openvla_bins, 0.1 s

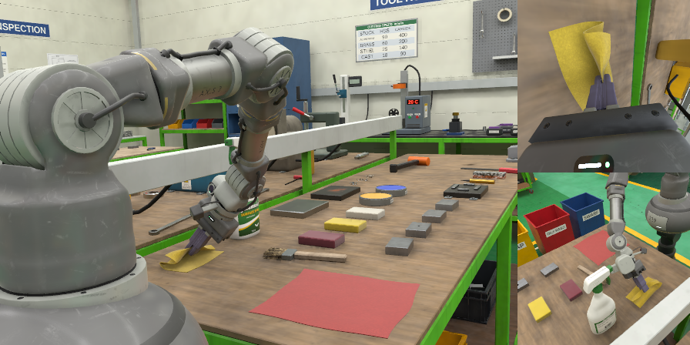R -154 176 1179, -56 72 40, -70 -67 24, 3. Camera 1213, -5 -99 -14

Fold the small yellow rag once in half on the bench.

128 128 128 128 129 128 81
